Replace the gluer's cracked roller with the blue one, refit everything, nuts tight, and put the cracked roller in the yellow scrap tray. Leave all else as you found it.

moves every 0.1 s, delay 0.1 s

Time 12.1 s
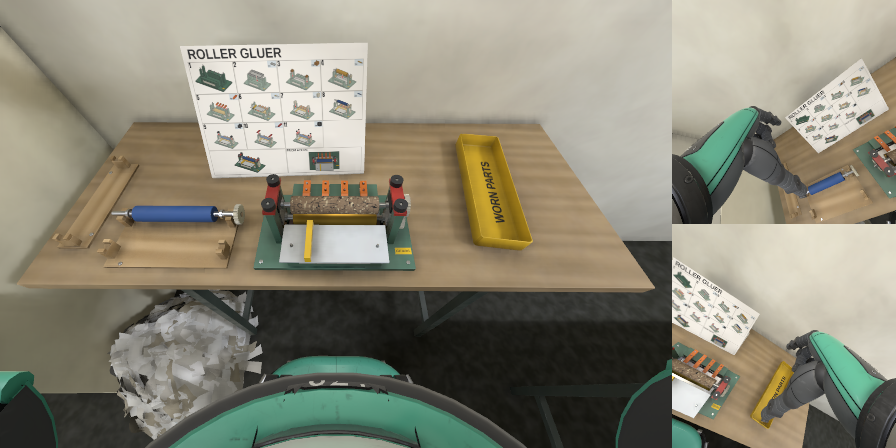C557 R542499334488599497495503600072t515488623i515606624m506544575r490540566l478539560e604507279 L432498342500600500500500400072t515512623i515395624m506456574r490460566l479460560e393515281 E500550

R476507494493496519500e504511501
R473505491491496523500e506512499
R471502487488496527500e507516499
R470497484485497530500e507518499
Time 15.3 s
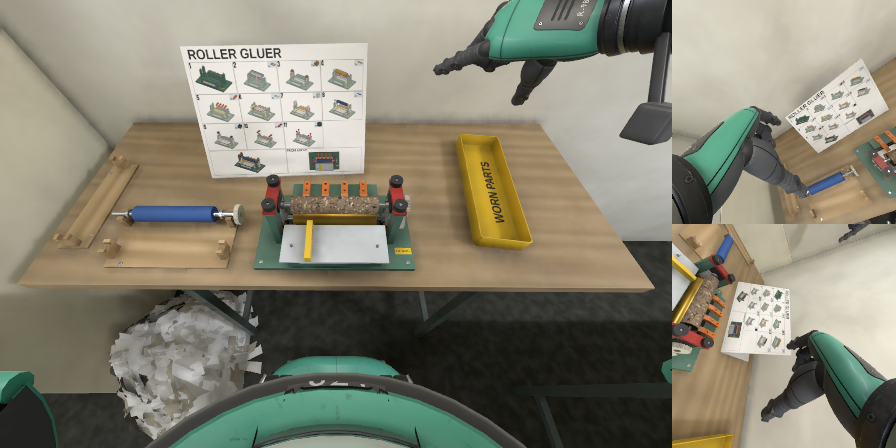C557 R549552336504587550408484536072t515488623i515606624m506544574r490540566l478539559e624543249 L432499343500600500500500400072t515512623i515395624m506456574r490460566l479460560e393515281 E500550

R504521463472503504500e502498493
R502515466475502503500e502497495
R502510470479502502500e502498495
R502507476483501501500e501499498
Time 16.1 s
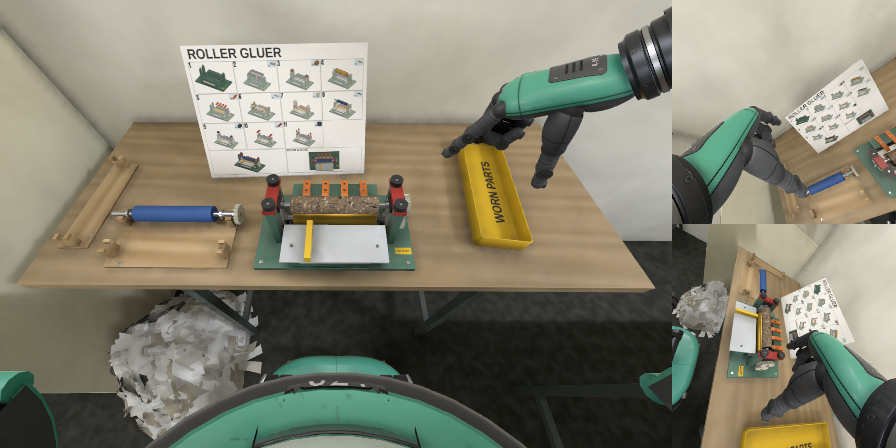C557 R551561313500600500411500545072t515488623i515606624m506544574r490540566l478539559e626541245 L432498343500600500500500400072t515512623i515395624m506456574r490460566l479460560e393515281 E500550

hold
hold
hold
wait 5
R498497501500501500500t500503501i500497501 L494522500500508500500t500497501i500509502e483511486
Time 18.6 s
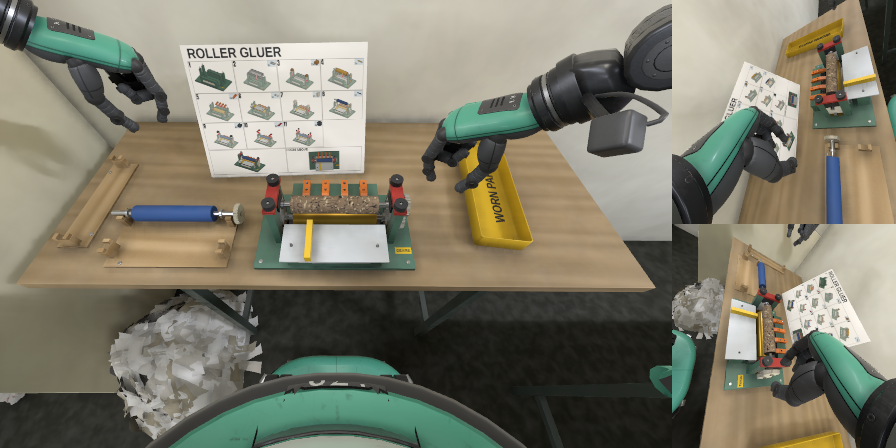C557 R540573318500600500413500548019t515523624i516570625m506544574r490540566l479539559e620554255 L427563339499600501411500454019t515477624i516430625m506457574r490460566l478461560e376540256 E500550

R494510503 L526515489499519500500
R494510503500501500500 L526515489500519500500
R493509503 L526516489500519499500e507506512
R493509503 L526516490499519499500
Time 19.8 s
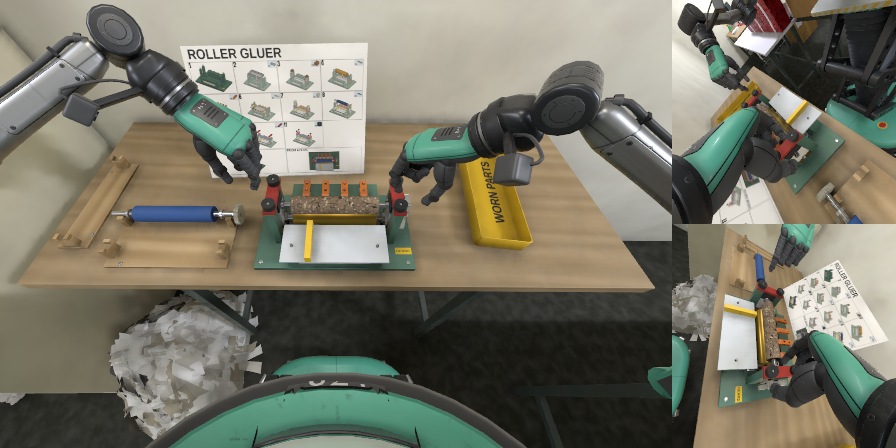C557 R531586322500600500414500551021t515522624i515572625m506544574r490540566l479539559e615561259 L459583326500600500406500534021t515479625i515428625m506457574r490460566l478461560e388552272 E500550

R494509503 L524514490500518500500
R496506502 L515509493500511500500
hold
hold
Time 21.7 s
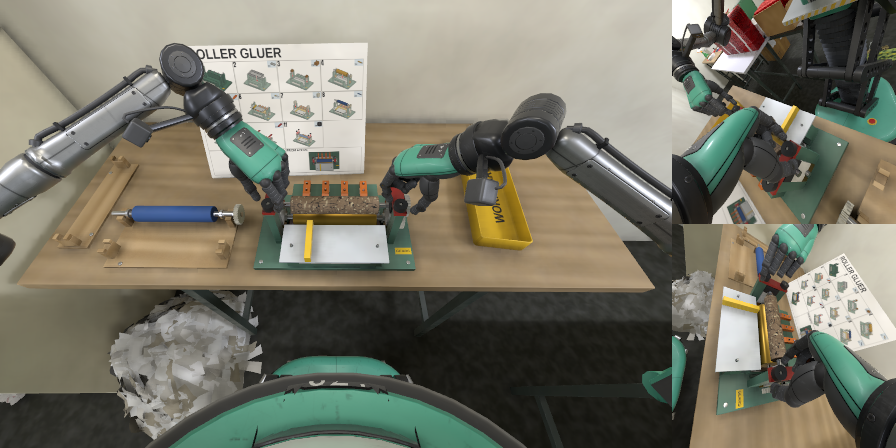C557 R529594323500600500415499552019t515523624i515571625m506544574r490540566l479539559e613565259 L467593324500600500415500553018t515476625i515429625m506457574r490460566l478461560e395557278 E500550

Rt500504500i500496500 Lt500494500i500505500
Rt500504500i500496500 Lt500495500i500505500
Rt500504500 Lt500495500i500501500
Rt500504500i500496500 Lt500495498i501506498l501500499
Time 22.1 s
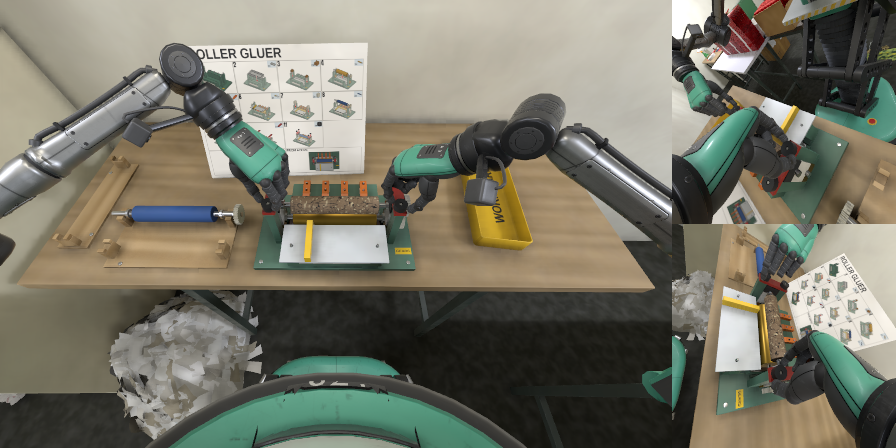C557 R529594323500600500415499552012t515528624i516567625m506544574r490540566l479539559e613565259 L467593324500600500415500553010t515470625i515433626m506457574r490460566l478461560e395557278 E500550

Rt499500500i500499500 Lt501484494i503517494m500500497r500500497l501500498
Rt501511497i501489497m500500498r500500498l500500499 Lt502474489i504528489l501500497
Rt502522492i503478492m500500497r500500497l500500497 Lt503471488i505530488m500500497r500500497
R500500500500497500500t504530488i505471488m500500497 L500499500500497500500m500500497r500500497l501500497
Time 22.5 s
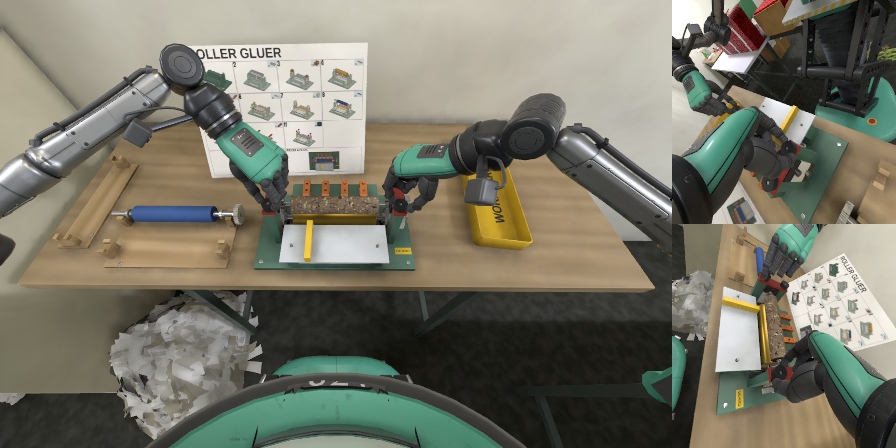C557 R529594323500600500414499552009t515530624i515565625m506544573r490540565l479539559e613565259 L467593324500600500415500553007t516468624i515435625m506456572r490460564l479461558e395557278 E500550

R500500500500481499500t503528488m500500497r500500497l501500497 L499499500500481500500m500500497r500500497e486495487
R500500500500463499500t503529488i505471488m500500497r500500497l501501497 L499499500500463500500m500500497r500500497l500500498
R500500500500452500500m500500497 L499499500501452500500m500500497r500500497l500500498
R500500499500448500500m500500497r500500497l500500498 L499499501501447500500
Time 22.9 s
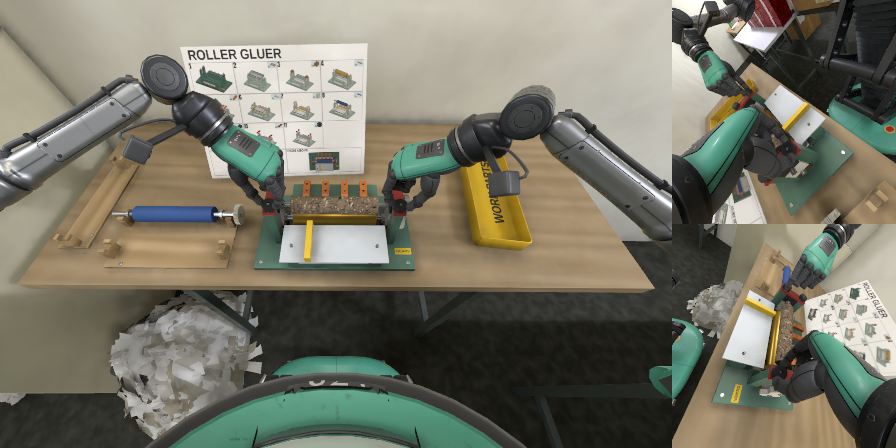C557 R529594324500600500400500508007t516532624i517564625m507544569r490540561l479540555e609566265 L467593324499600500400499510007t515468624i515435625m507456568r490460560l479460555e387555269 E500550

R499500499500447500500m500500497l500500498 L499499501501446500500m500500497r500499497l500499498
R499500499500450499500i503471487m500500497r500501497l500500498 L499499501501450499500
R499500499500467499500 L499499501501467499500m500500497l500499498
R500500499500487500500t506529488m500500497r500501498l500501499 L499499501501487499500
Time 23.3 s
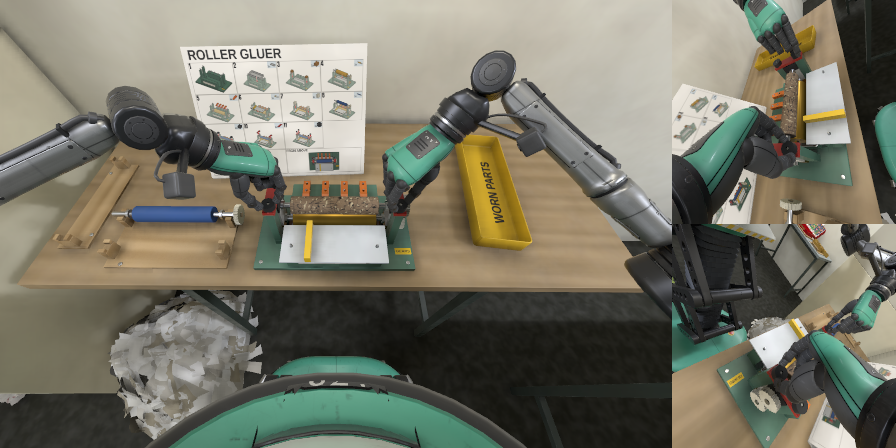C557 R529594323500600500415500447008t514531624i516563625m507544566r490541558l479540553e600566276 L467593323500600500414500449007t516468624i515436625m507456565r490460558l479460553e381552261 E500550

Lm500499498r500499499l500499499
hold
Rt504524491i504477491m500501499r500501499l500501499 Lt501477491i504523491
Rt501510498i501491498m500501500l500500499 Lt500491497i501509497
Rt500499500i500501500m500500501r500500501l500499500 Lt500501500i500499500m500501501r500501501l500501500
Rt500499500i500501500r500499501l500499501 Lt500501500i500499500
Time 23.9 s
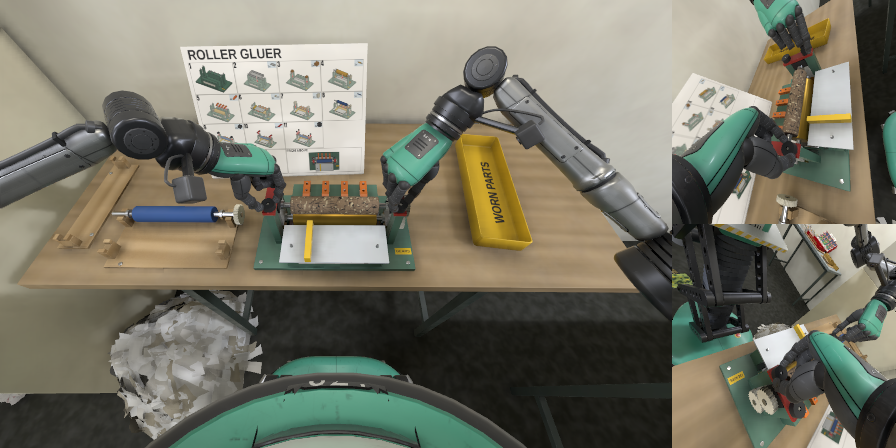C557 R529594323499600500418499443009t515530624i515564625m507545563r490542557l478541551e598566278 L467593324500600500417500444009t516469624i515435625m507455563r490459557l478459551e380552259 E500550

Rt500499500i500502500 L499499501t500501500i500499500
Rt500499500i500502500 Lt500502500i500498500
R500500500t500495500i500504500m500500501r500500501l501500501 Lt499505500i500496500m500500501r500500501l500500501
Rt501495500m500501504r500499504l501500502 Lt499506500i500496500m500500505r500500502l501501503
Ri500502500m500500506l501499505 Lt499504500i500498500m500500506r499499505
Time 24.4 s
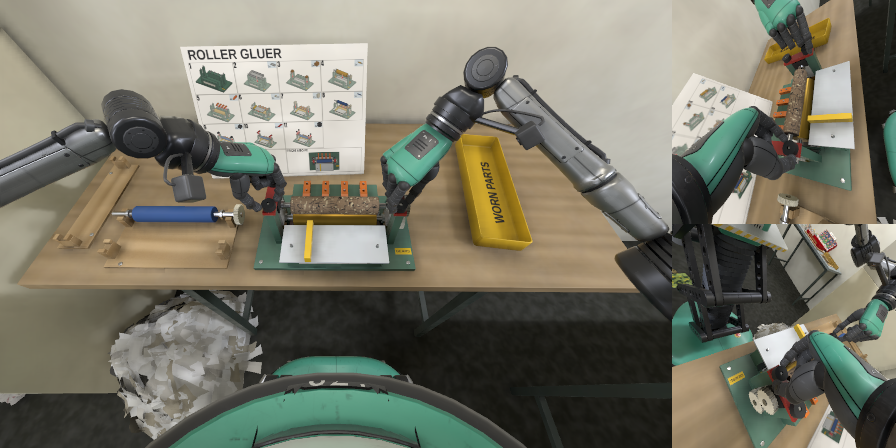C557 R529594323499600500418499443014t514527624i515567625m507544564r491541558l478540552e598566278 L467593324500600500417500444013t516472624i515432625m507456564r491460558l478459552e380552259 E500550

Rt501499500m500500506r500498503 Lm500500506r500500504l501501506
R500500501m500501504r500500502 L500500498i500501500m499500506r500501503
R503500512500501500500m500500502r500500502l500500502 L497500488m500500502r500501503
R506500521500502500500m499500502l500500502 L494500479500501500500m500500502l500500502
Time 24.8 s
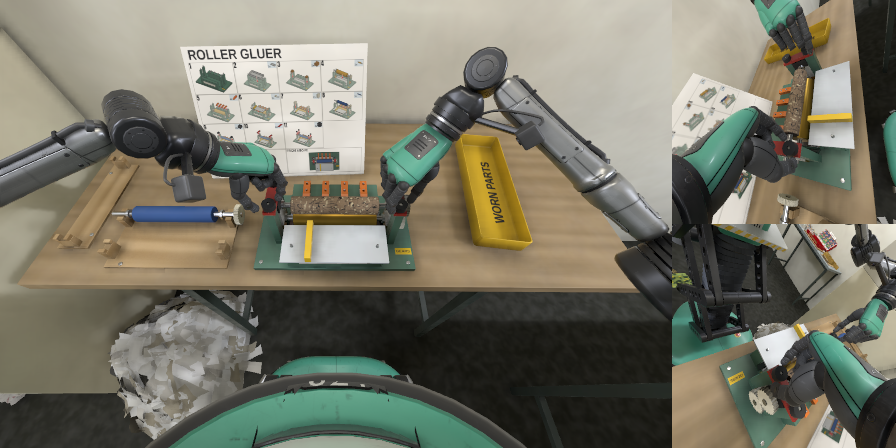C557 R529594323499600500418499443019t515523624i515570625m507544571r491539562l479539557e598566278 L467593324500600500417500444018t515476624i515430625m507457571r490460562l479461557e380551259 E500550

R506500509i500499500r500500502 L494500491499502500500m500500502r500500502
R505500490501502499500i500495500m500500502l500500502 L494501509499503500500i501507499
R511500483500503499500i501494499r499500502l500500501 L489501518500503501500i501508499r500499501
R515500484i502492499 L484500518i500509499r500499501
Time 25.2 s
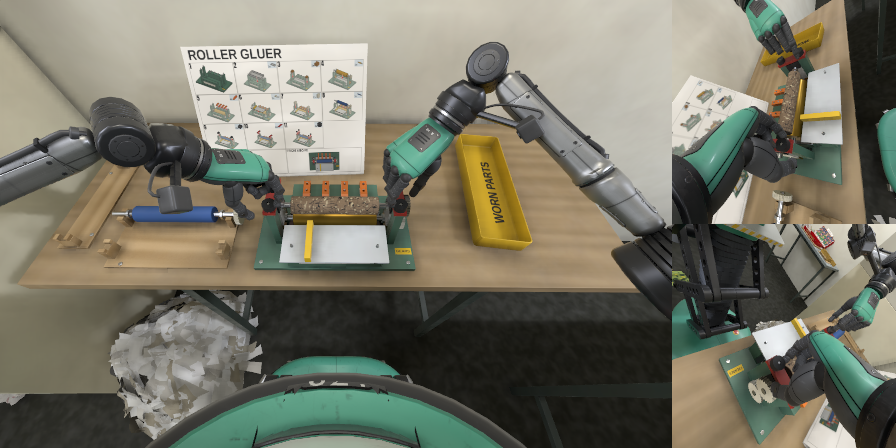C557 R531594325500600500416500446021t515523624i514576626m506544573r491540565l479539559e599566277 L465593322501600500415501448021t515477624i516424626m506457574r490460565l479461559e378550257 E500550

R498500482500502500500i502489499m500499501r500501501 L501500518500501501500i500512499e507504514
R476499480500502500500i502489499 L523500519500502500500i500511498
R477500493500502500500i500497499 L524500507500503500500i500502500
R489500512500502500500i500502500 L512500490i500497500
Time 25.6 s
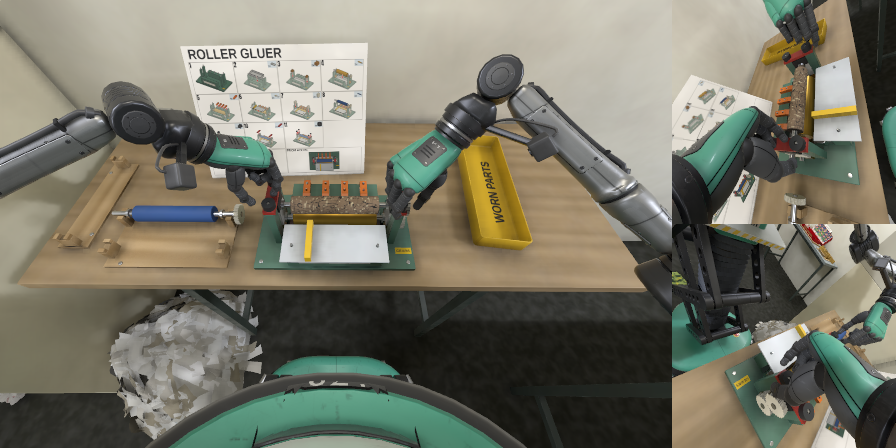C557 R528594318500600500414500448016t515523624i516566625m506543574r490540566l479539560e600567275 L468593329500600500413500450016t515477624i515435625m506457574r490460566l479461559e383553264 E500550

R490499518500503500500t498501500 L510500481500502500500
R486499517t493502500i499503501 L513500481500502500500t505498500
R502500518500502501500t491506499 L497500480500503499500t508493500i499498500
R523500518500502501500t494510498 L476499481t507490500
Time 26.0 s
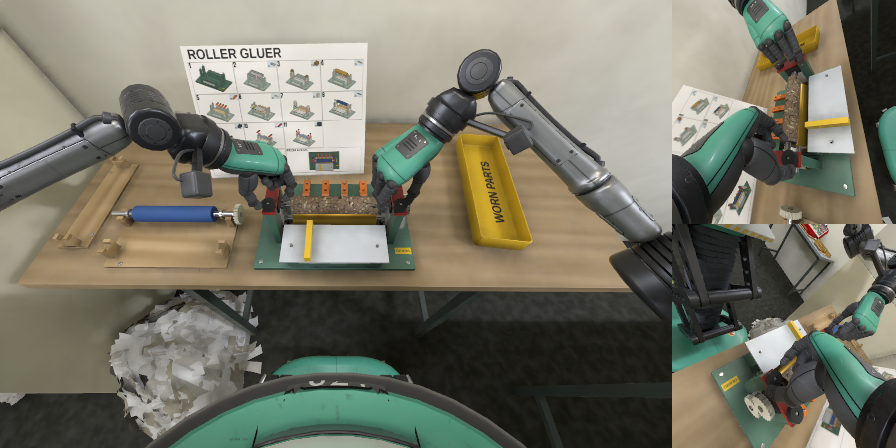C557 R524594325500600500413500452023t516518625i515570626m506543574r490540566l479539560e596567279 L472593322500600500412500453023t513482625i516431625m506457574r490460566l479461559e381552261 E500550

R524499504t498505499 L476499495500502500500t502496500
R512498487500502500500t501501500 L489500511500502500500t499500500
R510500481500502500500t502499500 L489500520500502500500i500505500
R513501482500502500500i502493499 L485500520500502501500
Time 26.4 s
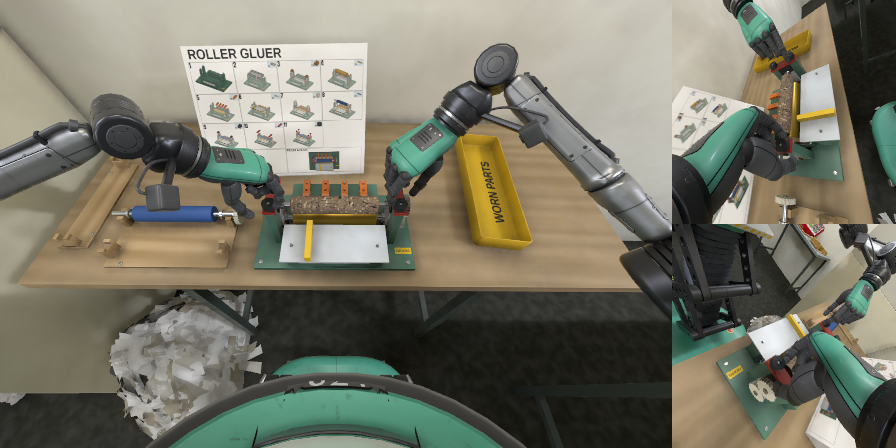C557 R532594325499600500411500455019t513525624i513577626m507543574r490540566l479539560e601566275 L464592322501600500410501456020t516475624i515424626m506457574r490460566l479461559e379550258 E500550

R496501482500502499500t501499500i502490498 L503500519499502501500i500510499
R474500482500502499500i502489498 L526500517i500510499
R475499496499502500500i500497499 L525500504500502500500i500503500
R490500513499502500500i500501500e491499511 L511500488501502500500i500499500
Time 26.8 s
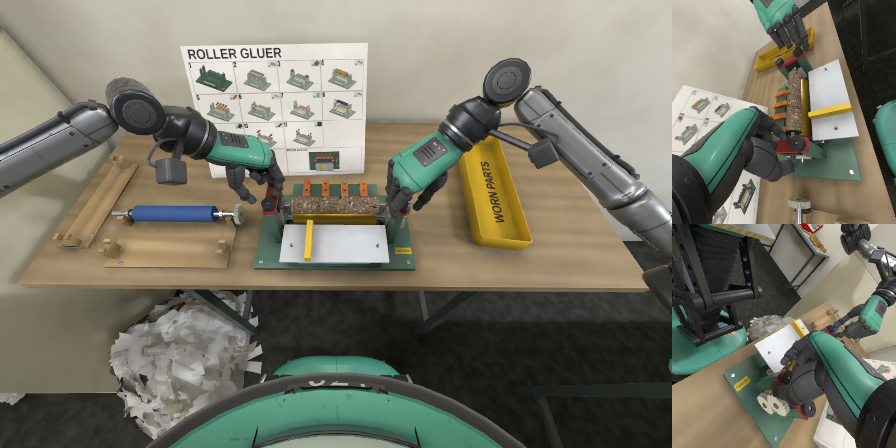C557 R528594318500600500410500457016t515524624i516567625m506543574r490540566l479539560e601568274 L469592329500600499409500459016t515476624i515432625m506457574r490460566l479461559e384554265 E500550

R492499519500502501500i499502501 L508500480501502500500
R488499518501502501500t493501500 L511500480500502500500t506499500i500498500
R504500518501502501500t491506499 L496500481499503499500t509494500
R525500517500502500500t493510499 L475500484t508490499
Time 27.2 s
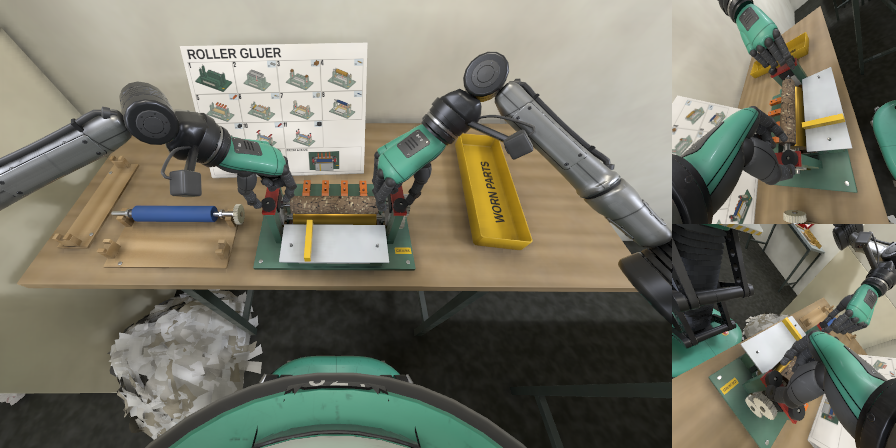C557 R525594325500600500408500460024t516518625i515570625m506543574r490540566l479539560e598567278 L471592322500600500408500462023t513482625i515431625m506457574r490460566l479461559e382553262 E500550

R525499503500502500500t498505500 L475500497500502500500t502496500
R510499485500502500500t501501500 L490499512500502500500t499500500
R507500479500502500500t503499500 L492500521500502501500t498501500i499504499e505501510
R511501481500502500500i502493499 L487500521500502501500i498507499
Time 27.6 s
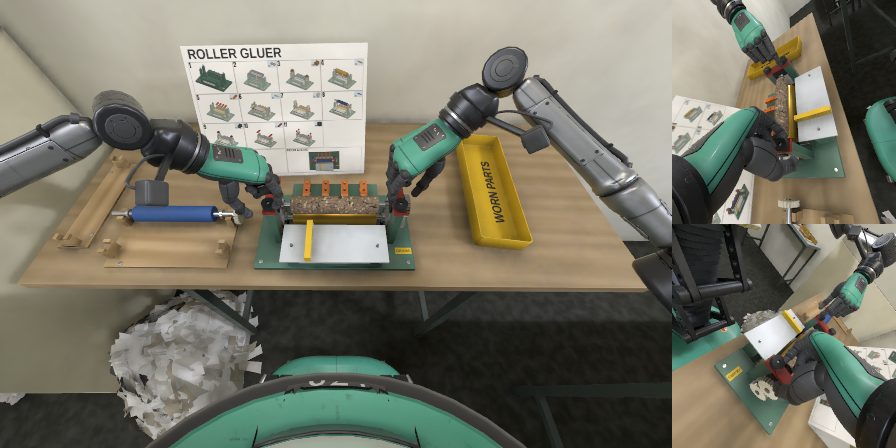C557 R532593326500600500407500464019t513525624i513576626m507543574r490540566l479539560e602566275 L465592321501600500406501465020t517475624i516425626m506457574r490460566l479461559e379551258 E500550

R495500483500502500500i502491499 L504500518i499510499
R473500485499502499500i502490498 L527500514500502500500i500510499
R475500498499502500500i500496499 L526500501500503500500i501502500
R491500514500502500500i500501500 L510500487i500499500
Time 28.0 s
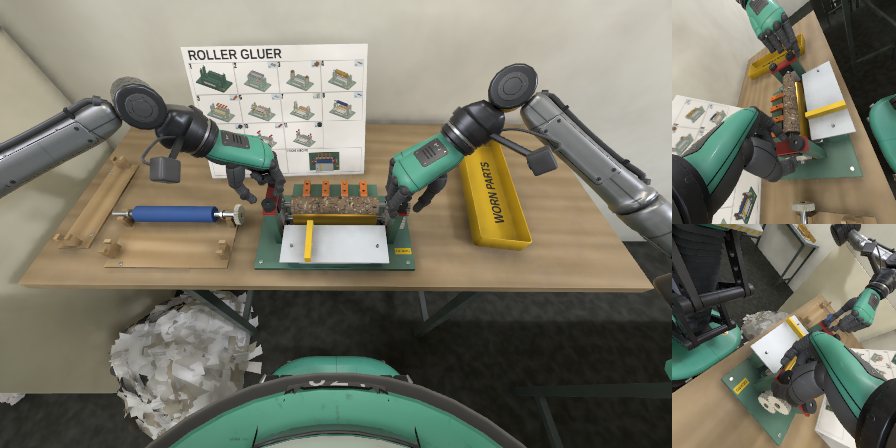C557 R527594318500600500406500467016t515524624i516568625m506543574r490540566l479539560e603568272 L469593329500600500405500468016t515476624i515432625m506457574r490460566l479461559e385554267 E500550

R494499520500502500500i499502501 L506500480500502500500i500498500
R489499519501502500500t492501500 L511500479
R497500515501502501500t490506499 L503501484499502500500t508494500
R510500510500502501500t492511499 L489501490500502500500t507490499
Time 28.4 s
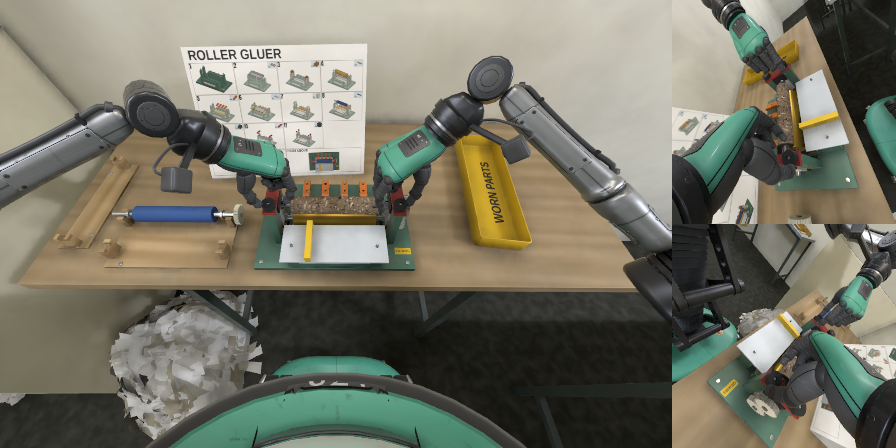C557 R524594326500600500405500470025t517517625i515570626m506543574r490540566l479539560e599568276 L472592321500600500404500471024t513483625i515431625m506457574r490460566l479461559e383554264 E500550

R513500505 L487499495
Rt501501500 L495499497500501499500t499499500
Rt503499500
Rt503498500 Lt498502500
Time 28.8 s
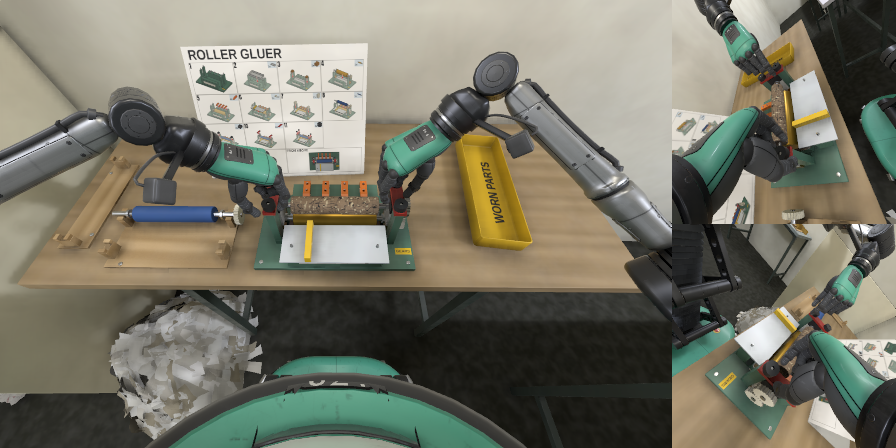C557 R528594328500600500404500472016t512526624i515570626m506543574r490540566l479539560e600567276 L468593319500600500404500473016t517475624i515431625m506457574r490460566l479461559e381552261 E500550

R502500501 L499500501t499501500
R510500503 L491500497
R517500504 L483499494
R512499495 L488499502
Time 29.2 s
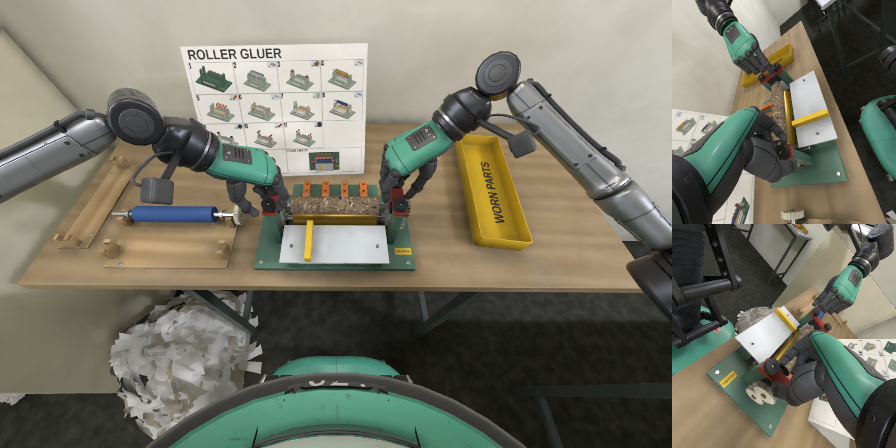C557 R531594328500600500404500472017t515524624i515570626m506543574r490540566l479539560e601566274 L466593319500600500404500473018t515476624i515431625m506457574r490460566l479461559e379550258 E500550

R503499483500501500500 L497500515500501500500
R504500478500502500500 L495500522500502501500
R509501479500502499500i502492499 L490500524501501501500
R493501484499502499500i502489498 L506501519500501501500i499510499
